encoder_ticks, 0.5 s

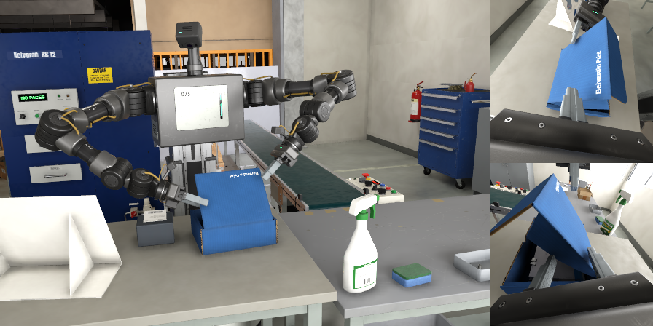R joints 82 49 -124 112 9 8 -140, 494 -116 182, 24 89 -38, 91 -7 40, 60. L joints 99 40 -113 107 -27 18 -115, 524 95 253, 2 -72 -69, -99 10 -13, 0. Torso joints 704. Base. Camera 1788 -453 626, -91 34 -23, 36 93 -3
2985,2611,633,3322,2155,2138,456,60,3173,2506,761,3265,1740,2248,737,0,704,0,0,2048

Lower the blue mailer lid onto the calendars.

3006,2649,624,3338,2141,2162,456,60,3210,2422,741,3306,1664,2204,875,0,703,0,0,2048
